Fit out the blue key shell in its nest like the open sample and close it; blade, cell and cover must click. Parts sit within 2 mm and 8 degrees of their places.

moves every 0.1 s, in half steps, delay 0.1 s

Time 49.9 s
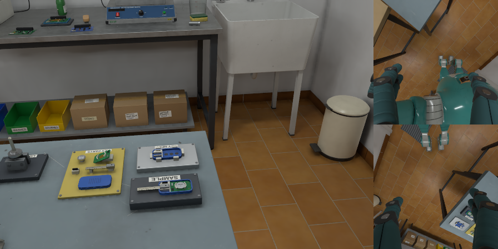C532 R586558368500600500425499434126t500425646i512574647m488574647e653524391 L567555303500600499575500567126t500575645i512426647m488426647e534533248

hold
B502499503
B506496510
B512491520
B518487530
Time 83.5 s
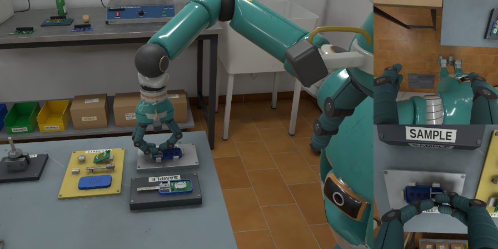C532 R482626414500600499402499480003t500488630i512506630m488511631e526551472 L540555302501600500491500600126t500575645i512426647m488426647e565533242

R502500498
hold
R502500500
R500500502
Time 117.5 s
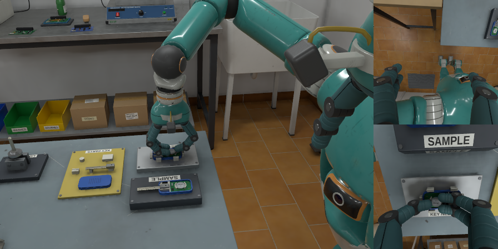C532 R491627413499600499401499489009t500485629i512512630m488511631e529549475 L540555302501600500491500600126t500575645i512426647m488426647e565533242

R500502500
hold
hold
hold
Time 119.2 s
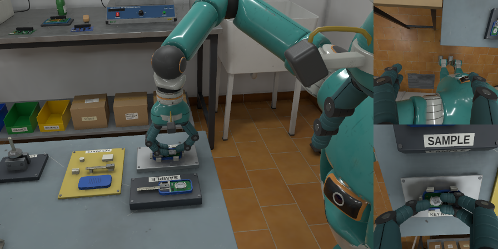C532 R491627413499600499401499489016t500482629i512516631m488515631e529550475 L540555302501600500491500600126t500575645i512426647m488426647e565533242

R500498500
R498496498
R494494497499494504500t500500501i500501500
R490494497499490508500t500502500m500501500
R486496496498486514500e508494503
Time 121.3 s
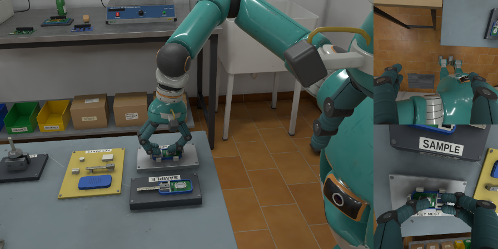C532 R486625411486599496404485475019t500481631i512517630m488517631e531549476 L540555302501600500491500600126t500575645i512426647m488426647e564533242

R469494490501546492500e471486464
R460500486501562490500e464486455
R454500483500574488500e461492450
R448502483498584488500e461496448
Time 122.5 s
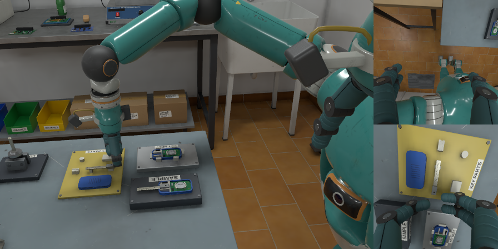C532 R457623402500600500480500598018t500482630i512517630m488517631e512547448 L540555302501600500491500600126t500575645i512426647m488426647e565533242

R494504497500512502500
hold
R500502500500500500500
hold
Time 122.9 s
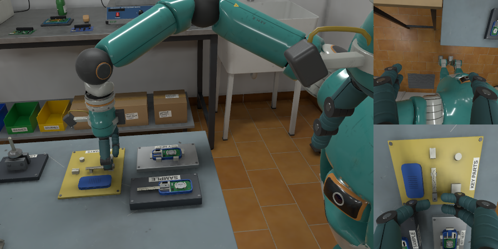C532 R456624401500600500489500599018t500482630i512517630m488517631e512548447 L540555302501600500491500600126t500575645i512426647m488426647e565533242

R500500500
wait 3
R500502500
R498504498
R498508498
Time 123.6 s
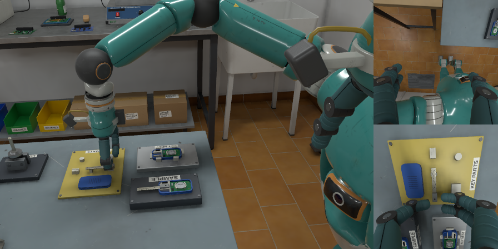C532 R456624401500600500489500599018t500482630i512517630m488517631e511548447 L540555302501600500491500600126t500575645i512426647m488426647e565533242

R498510498
R500512500
R500510500
R500508500
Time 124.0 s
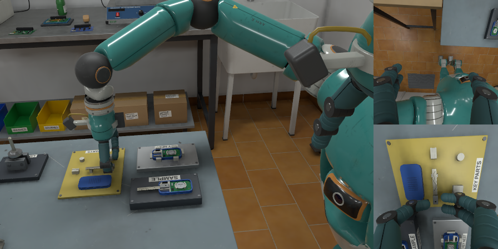C532 R455626401500600500489500599018t500482630i512517630m488517631e511549447 L540555302501600500491500600126t500575645i512426647m488426647e565533242

R500506500
hold
hold
hold
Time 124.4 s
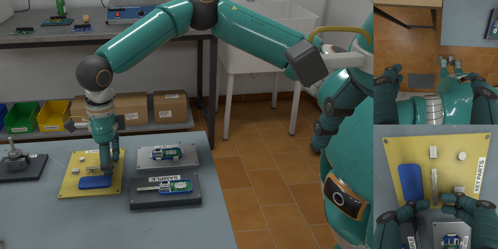C532 R455627401500600500489500599018t500482630i512517630m488517631e511549447 L540555302501600500491500600126t500575645i512426647m488426647e565533242

Rt500505500i500495500m500495500
hold
Ri500495500m500495500
Rt500504500i500495500m500495500
Rt500503500i500495500m500495500
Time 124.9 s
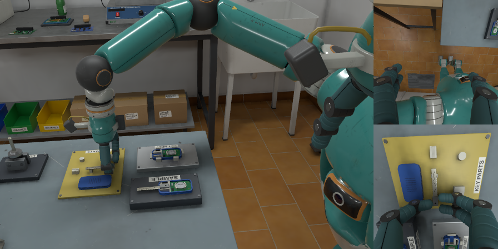C532 R455627401500600500489500599008t500487630i512512631m488512631e511549447 L540555302501600500491500600126t500575645i512426647m488426647e565533242

Rt500503500i500495500m500495500
Rt500499500i500499500m500495500
Rt500501499i500499499m500499499
Rt500503497i500498498m500498498
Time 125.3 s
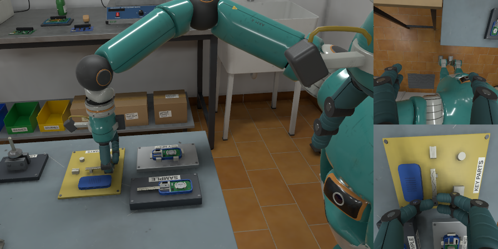C532 R455627401500600500489500599005t500487630i512509631m488509631e511549447 L540555302501600500491500600126t500575645i512426647m488426647e565533242

hold
Rt500504498i500497499m500497498
Rt500504498
hold
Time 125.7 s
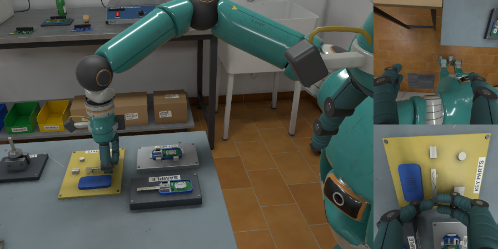C532 R455627401500600500489500599004t500488629i512509630m488509631e511549447 L540555302501600500491500600126t500575645i512426647m488426647e565533242

hold
R500496500
R502492500
R508486503
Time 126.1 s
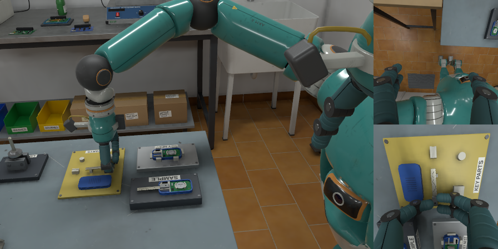C532 R455627401500600500489500599004t500488629i512509631m488509631e511549447 L540555302501600500491500600126t500575645i512426647m488426647e565533242

R517482508
R536484517
R557488524e532476543
R571494530e541476552
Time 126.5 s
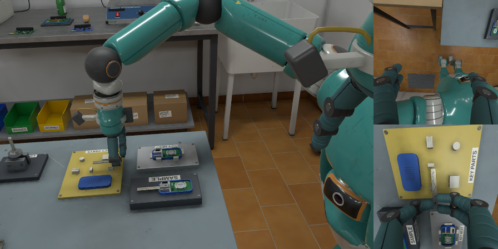C532 R461624403500600500489500599004t500488629i512509631m488509631e514547451 L540555302501600500491500600126t500575645i512426647m488426647e565533242

R576498531500500500500e543484556
R573502530e543490556
R563502527500500500500
R544504518
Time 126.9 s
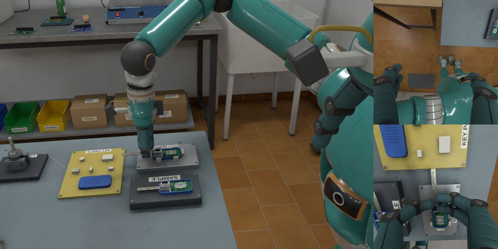C532 R477623410499600500489500599004t500488629i512509631m488509631e523543463 L540555302501600500491500600126t500575645i512426647m488426647e565533242

R525504512
R511504506
hold
hold
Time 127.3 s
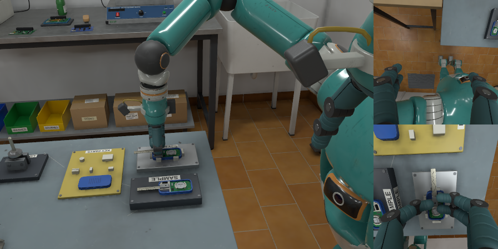C532 R483624412499600500489500599004t500488629i512509631m488509631e527543468 L540555302501600500491500600126t500575645i512426647m488426647e565533242

hold
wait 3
R498502500503500505500
R498504500507500507500
R498504500511502510500
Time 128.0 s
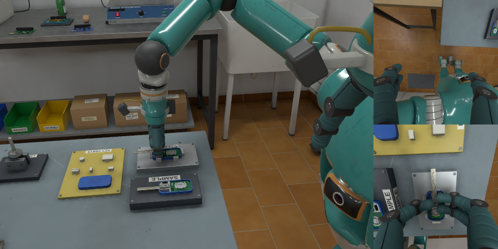C532 R482624412497600502489498599004t500488629i512509631m488509631e527543467 L540555302501600500491500600126t500575645i512426647m488426647e565533242

R498504500512502514500e495502495
R500504500511502512500
R500504500507502509500
R500504500503500505500i500496498m500496498
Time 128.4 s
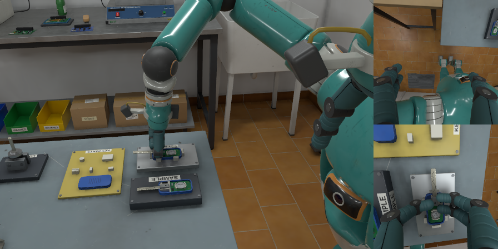C532 R482625412490599509491490599004t500488629i512509631m488509631e526543466 L540555302501600500491500600126t500575645i512426647m488426647e565533242

R500504500
R502502498
hold
R502502498
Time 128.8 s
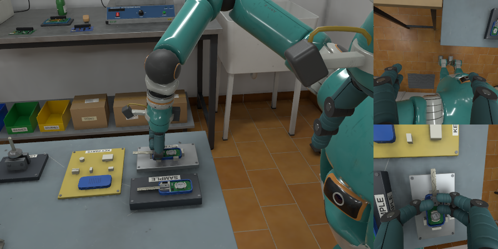C532 R482626412488599510491488599004t500488629i512509631m488509631e525543466 L540555302501600500491500600126t500575645i512426647m488426647e565533242

R502502498
R502500498495500493500
R500500500490500486500
R498502500486500486500
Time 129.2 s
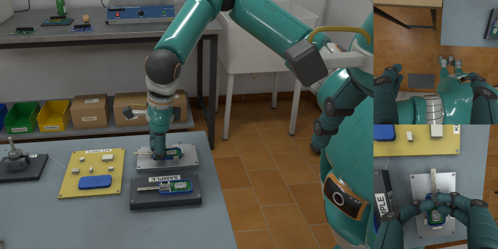C532 R482626412492599508491491599004t500488629i512509631m488509631e525544467 L540555302501600500491500600126t500575645i512426647m488426647e565533242

R498502500486500486500
R498502500491500491500
hold
R500500500
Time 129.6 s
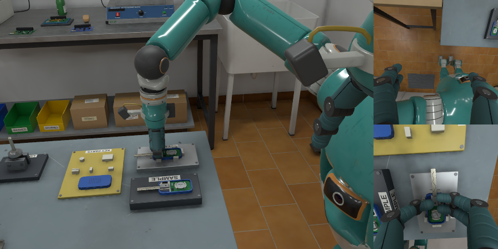C532 R482626412500600500491500600004t500488630i512509631m488509631e526546468 L540555302501600500491500600126t500575645i512426647m488426647e565533242

hold
hold
Rt500502500i500498499m500498499
Rt500501500i500499500m500499500
Rt500498500i500502500m500502500
